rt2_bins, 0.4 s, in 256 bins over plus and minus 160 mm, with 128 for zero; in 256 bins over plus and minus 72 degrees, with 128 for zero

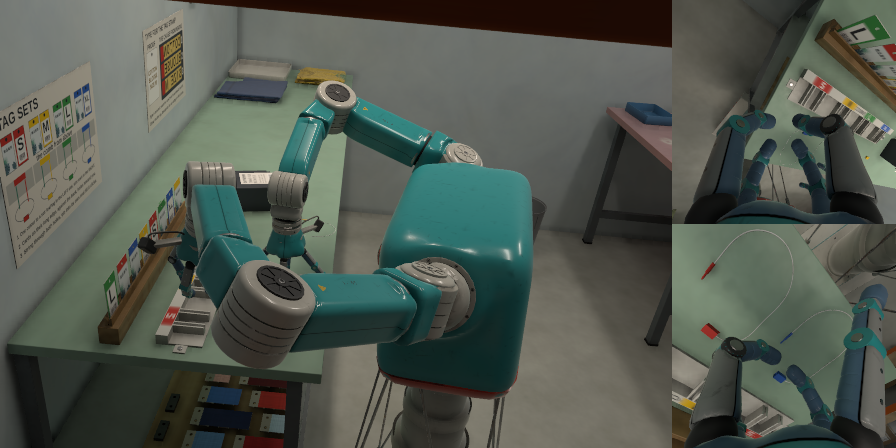R 363 0 62, -1 -1 -100, -22 97 -1, 13, tips 0 -13 111, 92 0 112, 0 13 111, -93 0 111. L 434 260 196, 20 -18 -96, 98 -1 21, 30, tips 0 22 123, 21 0 123, 0 -21 123, -21 0 123. Base. Camera 21 1063 788, 20 -86 -46, -96 -26 8

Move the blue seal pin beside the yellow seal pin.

0 122 132 93 128 128 128 227 128 128 128 128 128 128 128 128 128 128 128 128 128 128 128 128 128 128 194 128 128 128 128 128 128 128 128 128 128 128 128 128 128 128
